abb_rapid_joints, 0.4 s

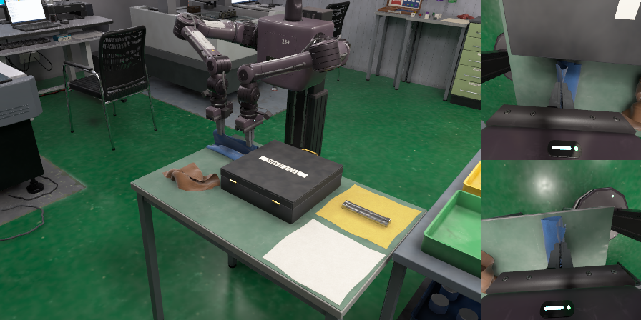R joints 104 25 -114 109 -70 10 82, 405 -78 84, -7 0 -100, -100 0 7, 2. L joints 104 26 -114 110 -70 10 82, 405 82 84, -7 0 -100, 100 -1 -7, 2. Torso joints 668. Base. Camera 1495 1013 797, -65 -59 -48, -67 74 1
T_ROB_R: MoveAbsJ [103.5,25.2,-113.7,109.0,-69.9,9.8,82.5], vmax, fine, tool0;
T_ROB_R: g_MoveTo 1.7;
T_ROB_L: MoveAbsJ [103.6,26.0,-113.7,109.6,-69.9,9.6,81.7], vmax, fine, tool0;
T_ROB_L: g_MoveTo 2.0;
Set_torso [668.5];
Set_base [0.0,0.0,0.0];

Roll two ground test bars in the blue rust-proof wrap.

T_ROB_R: MoveAbsJ [102.4,23.1,-114.5,102.2,-70.1,12.4,78.0], vmax, fine, tool0;
T_ROB_R: g_MoveTo 0.0;
T_ROB_L: MoveAbsJ [102.4,24.2,-114.5,103.0,-69.7,11.9,77.1], vmax, fine, tool0;
T_ROB_L: g_MoveTo 3.6;
Set_base [0.1,0.2,0.0];
